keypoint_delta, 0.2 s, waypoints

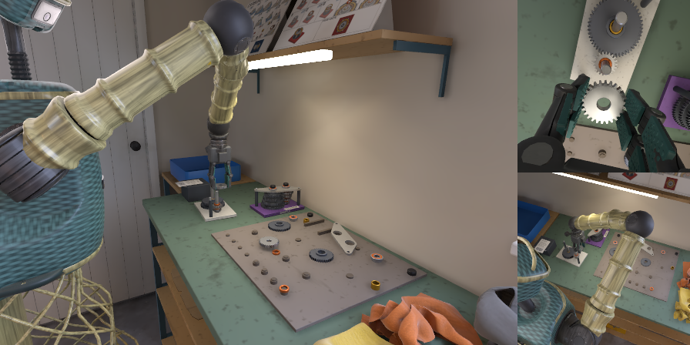R -151 353 1174, 0 100 1, 92 0 40, 47. Base. Camera 499, 0 26 97, 100 0 0

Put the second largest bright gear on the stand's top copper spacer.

R484506523509499504490500497 B500500500
